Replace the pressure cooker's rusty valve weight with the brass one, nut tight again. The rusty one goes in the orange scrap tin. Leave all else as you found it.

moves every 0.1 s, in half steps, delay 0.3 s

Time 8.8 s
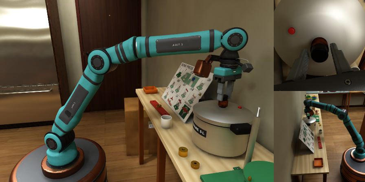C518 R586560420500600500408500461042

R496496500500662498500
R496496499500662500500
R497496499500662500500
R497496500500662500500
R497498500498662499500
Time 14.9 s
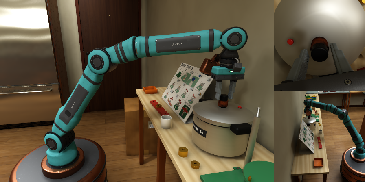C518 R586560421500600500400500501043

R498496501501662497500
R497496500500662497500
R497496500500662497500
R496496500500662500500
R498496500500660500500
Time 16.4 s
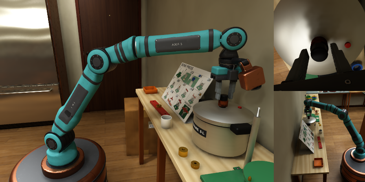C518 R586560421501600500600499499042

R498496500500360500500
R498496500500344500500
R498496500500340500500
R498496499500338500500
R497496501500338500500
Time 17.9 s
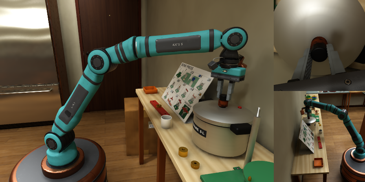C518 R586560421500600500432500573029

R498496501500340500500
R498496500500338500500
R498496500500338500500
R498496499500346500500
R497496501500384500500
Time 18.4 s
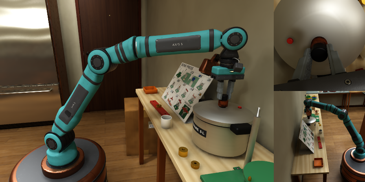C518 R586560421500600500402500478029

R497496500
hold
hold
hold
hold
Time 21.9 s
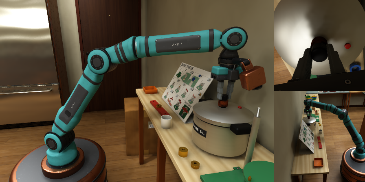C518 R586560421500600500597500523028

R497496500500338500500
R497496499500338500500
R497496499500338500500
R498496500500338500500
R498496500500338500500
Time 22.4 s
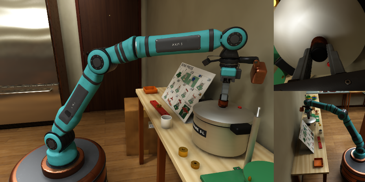C518 R586560421500600500529500596028

R498496500500338500500
R497496501500338500500
R497496500500340500500
R497496500500340500500
R497496499500338500500
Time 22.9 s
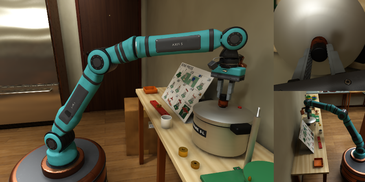C518 R586559421500600500431500573028

R498496499500338500500
R498496500500338500500
R498496500500338500500
R498496499500346500500
R497496501500384500500
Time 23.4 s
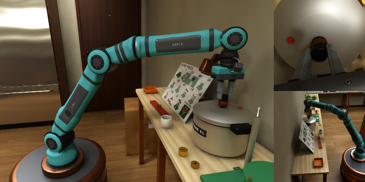C518 R586559421500600500403500477028

hold
R497496500
hold
hold
hold
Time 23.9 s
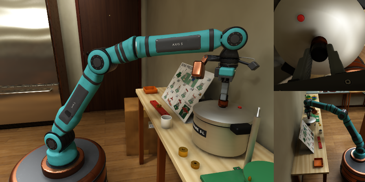C518 R586559421500600500448500415028

R497496499500546500514
R497496499500592500500
R497496499500634500500
R497496500499652498500
R497496500498658499500
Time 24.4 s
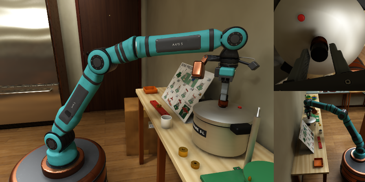C518 R586559421500600500443500418042

R497496501501660498500
R497496501501662498500
R496496500500662498500
R496496500500662500500
R496496501500662500500
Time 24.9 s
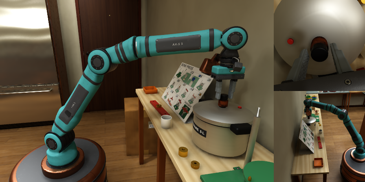C518 R586559421500600500400500501042

R497498499500662500500
R497498500499662499500
R497496500500662497500
R497496501499662497500
R496496501500660498500
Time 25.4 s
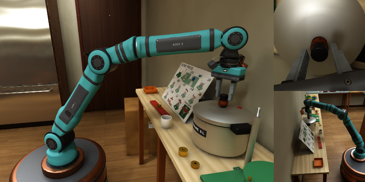C518 R586559421499600500451500587042

R496498500500660500500
R496498501500660500500
R497496499500662500500
R497496500500662500500
R497496500500648500473
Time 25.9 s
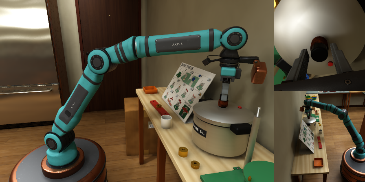C518 R586559421500600500550500586042

R497496501500570500500
R497496501498478499500
R496496499498400500500
R496496499498358500500
R497496501500344500500
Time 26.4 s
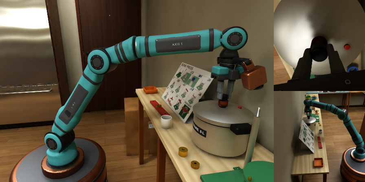C518 R586559421500600500598500518029

R497496501500340500500
R497496500500340500500
R497496499500338500500
R496496500500338500500
R496496501500338500500
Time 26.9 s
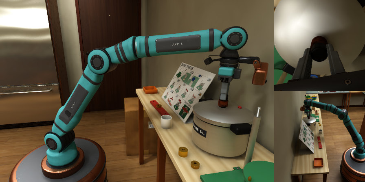C518 R586559421500600500548500588029

R496496500500338500500
R496496499500338500500
R496496500500338500500
R496496499500338500500
R497496500500338500500
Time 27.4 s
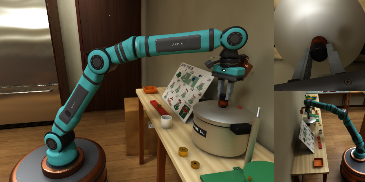C518 R586559421500600500448500586029

R497496499500338500500
R498496499500338500500
R498496500500338500500
R498496500500338500500
R498496499500346500500
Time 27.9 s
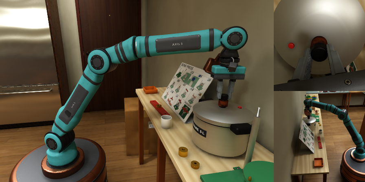C518 R586559421500600500400500498029

R498496499500386500500
R497496500500430500500
hold
hold
hold
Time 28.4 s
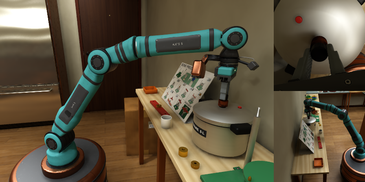C518 R586559421500600500443500418029

hold
R497496499499544498514
R497496499499590498500
R497496499499628498500
R497498500500646500500
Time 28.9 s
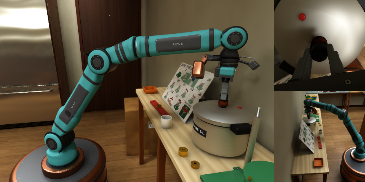C518 R586559421500600500450500413029

R497498500501652499500
R497498501501654498500
R496496501501654498500
R496496499500654500500
R496496500500654500500
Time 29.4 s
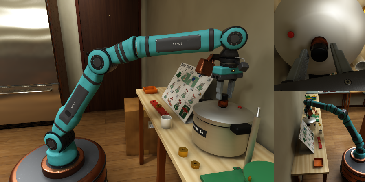C518 R586559421500600500403500476043

R498498501500654500500
R498496501499654498500
R497496500500654497500
R497496500500654497500
R496496500501654498500
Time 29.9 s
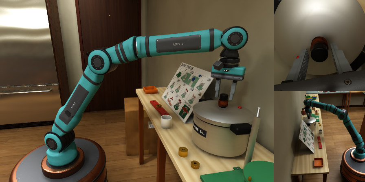C518 R586559421499600500427500569043

R496496501500654500500
R496496500500654500500
R498496500500654500500
R498496501499654498500
R498496501499654498500
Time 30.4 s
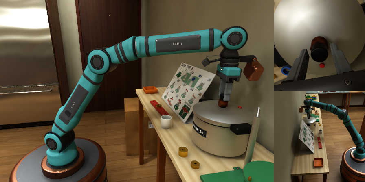C518 R586559421500600500518500598043

R497496500500654500500
R497498500500654500500
R497498501500652500500
R498498501500652500500
R496496502500654500500
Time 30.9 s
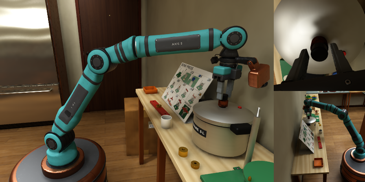C518 R586559421500600500593499538043

R496496500500654500500
R497496499501640502472
R497496499501566502500
R497496500500478500500
R497496500500404500500
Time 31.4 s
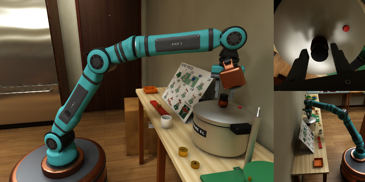C518 R586559421501600500582499443043

R497496500500366500500
R497496500500352500500
R497496499500348500500
R496496501500346500500
R496496500500346500500
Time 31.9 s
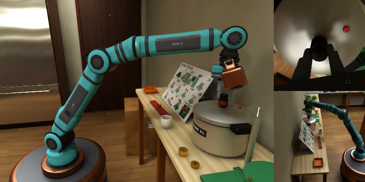C518 R586559421500600500593500463029

R496496500500346500500
R496494501500346500500
R497494501500346500500
R497494500500344500500
R497494500500344500500
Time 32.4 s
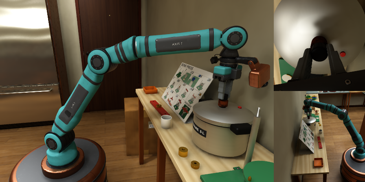C518 R586559421500600500582500558029

R496494500500344500500
R496494501500346500500
R496494500500346500500
R496494499500346500500
R498494499500346500500
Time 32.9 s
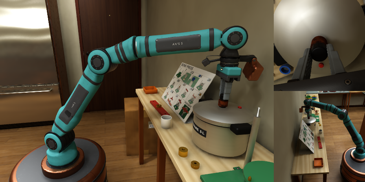C518 R586559421500600500495500600029

R498496499500346500500
R497496500500354500500
R497496500500390500500
R496496500500434500500
hold
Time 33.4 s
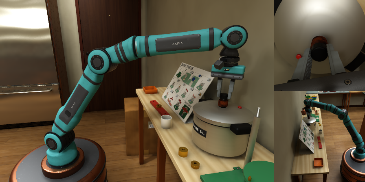C518 R586558421500600500413500550029

hold
hold
R498496500
R498494500
R498482500
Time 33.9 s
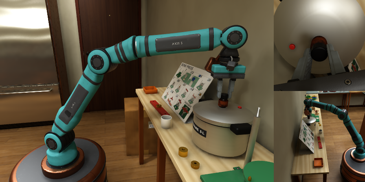C518 R586558421500600500401500514029

R500468498
R506462487
R516466471
R528482452
R534502441
R531528447
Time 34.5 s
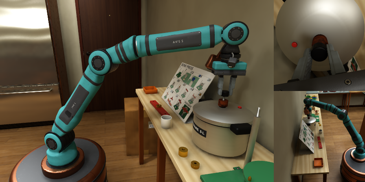C518 R587554420500600500401500514029

R521548461
R511560478
R503564490
R499554496
R498544498
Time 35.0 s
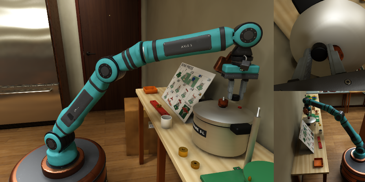C518 R593558411500600500401500514029

hold
R498514498500500500513
hold
hold
hold
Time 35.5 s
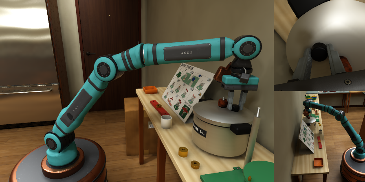C518 R593567410500600500401500514030

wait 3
R496496501
R494494501
hold
hold
R496494501
hold
hold
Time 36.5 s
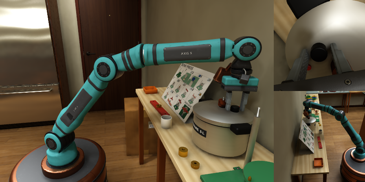C518 R593568410500600500401500514042

R498472500503506495503
R498450502505514491504
R497432505508524485500
R493430509511532480500
R490442512514538477500
R489454515515542476500
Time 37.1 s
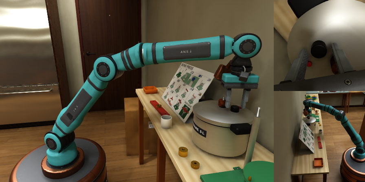C518 R593564410502600501402502518046

R488470518516542475500
R486480517517544474503
R483486517516544473500
R481490517517544473500
R482492518516542472500
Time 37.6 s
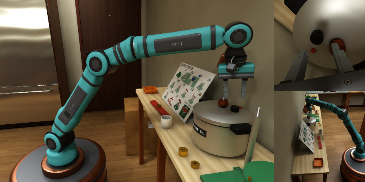C518 R592555412517598507410512542048

R485494518517542473500
R484494517517542473500
R482494517516544474500
R482496516515544474500
R482496515515544474503
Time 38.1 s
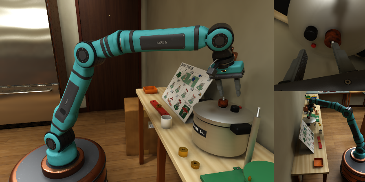C518 R589554416536593510428521567049

R481494515515544472500
R480494514515544473500
R481494513515544473500
R482496514515542474500
R481496513516542474500
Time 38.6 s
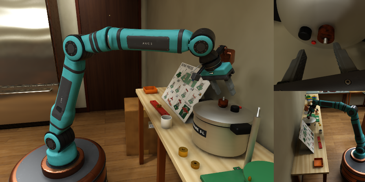C518 R587554418553584507454522586052

R481498512516542475500
R481498510515544474500
R482500509515544474500
R483502510516544474500
R484504509516544474500
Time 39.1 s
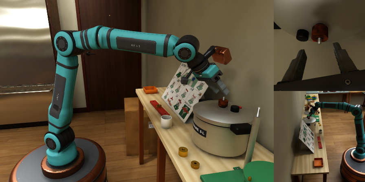C518 R584553421567574498483518597052

R483508507515544473500
R486514505515542475500
R489516504513538478500
R494516501511530481500
R496512502507520487500
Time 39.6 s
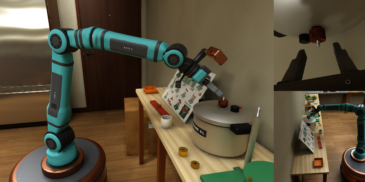C518 R581555422576563484514508599052

hold
hold
hold
hold
hold
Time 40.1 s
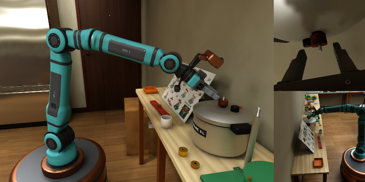C518 R580558423579556475530500595052

R508506496
R518514493500500500497
R530524489
R536528487500500500497
R536526487
R530522489
R520514493
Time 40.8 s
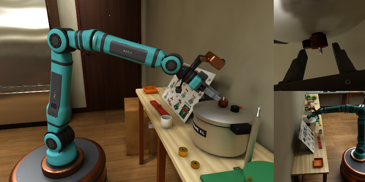C518 R582560422579556475531500595049

hold
hold
R498496500500500500472
hold
hold
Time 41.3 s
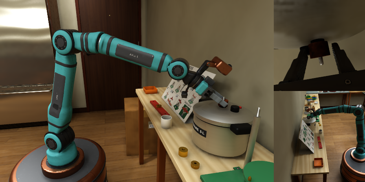C518 R588564420578557475531500595048

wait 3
R498474500
R498450500
R496422502
R494408510
R483418544500496498500
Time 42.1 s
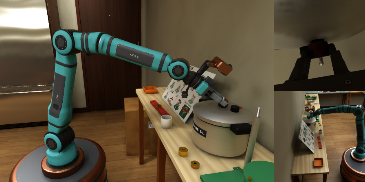C518 R588564420578557475531500595035

R472436581500492498500
R460460619500488498500
R454476640500486500500
R449490649500486500500
R448496653500486500500
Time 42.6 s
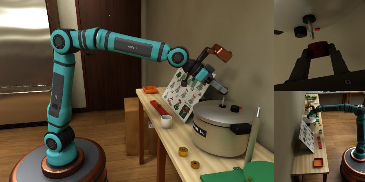C518 R587551424579557476529500596035

R449498656500486500500
R449496655500484500500
R448498657500484500500
R449498656502484500500
R447498655502484500500
